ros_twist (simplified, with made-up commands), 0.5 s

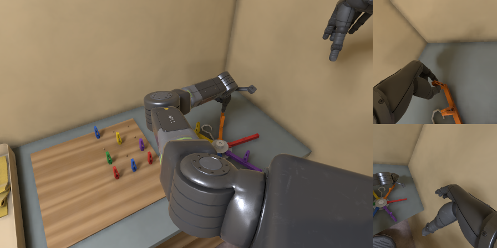R 435 45 505, -1 0 -100, 100 0 -1, 96, tips 15 -12 123, 21 106 124, 4 106 125, -13 107 122, -28 104 102. L 647 287 72, 1 -3 -100, -98 -22 0, 1, tips 15 -35 124, 16 -57 126, 7 -45 63, -10 -43 56, -22 -42 51. Base. Camera -176 200 741, 69 21 -69, 33 -94 4

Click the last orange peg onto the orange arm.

right_twist: {linear: {x: -0.001, y: -0.001, z: 0.000}, angular: {x: 0.00, y: 0.00, z: 0.00}}
right_gripper: {position: 0.096}
right_thumb: {thumb_x: 0.000, thumb_y: 0.000, thumb_z: 0.000}
right_index: {index_x: 0.000, index_y: 0.000, index_z: 0.000}
right_middle: {middle_x: 0.000, middle_y: 0.000, middle_z: 0.000}
right_ring: {ring_x: 0.000, ring_y: 0.000, ring_z: 0.000}
right_little: {little_x: 0.000, little_y: 0.000, little_z: 0.000}
left_twist: {linear: {x: -0.004, y: 0.001, z: -0.032}, angular: {x: 0.00, y: 0.00, z: 0.00}}
left_gripper: {position: 0.000}
left_thumb: {thumb_x: 0.000, thumb_y: 0.000, thumb_z: 0.000}
left_index: {index_x: 0.000, index_y: 0.000, index_z: 0.000}
left_middle: {middle_x: 0.000, middle_y: 0.000, middle_z: 0.000}
left_ring: {ring_x: 0.000, ring_y: 0.000, ring_z: 0.000}
left_little: {little_x: 0.000, little_y: 0.000, little_z: 0.000}
cmd_vel: {linear: {x: 0.000, y: 0.000}, angular: {z: 0.000}}
